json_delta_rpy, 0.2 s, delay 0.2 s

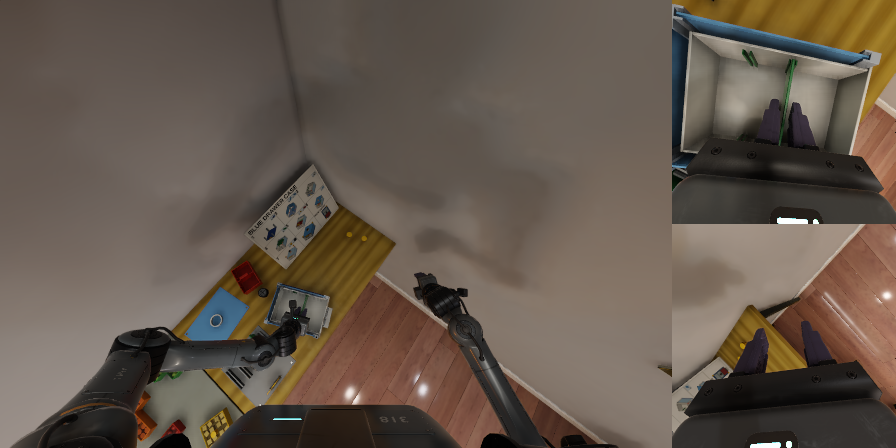R 316 -311 999, 36 -9 -93, -91 -26 -33, 48. L 217 139 865, 41 -11 -90, -25 -97 0, 16. Base. Head 0 69. Camera 216 0 1846, 36 0 -93, 0 -100 0

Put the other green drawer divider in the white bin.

{"left": {"position": {"x": -20.6, "y": 10.8, "z": 29.4}, "rotation": {"roll": -1.7, "pitch": 1.3, "yaw": 6.4}}}
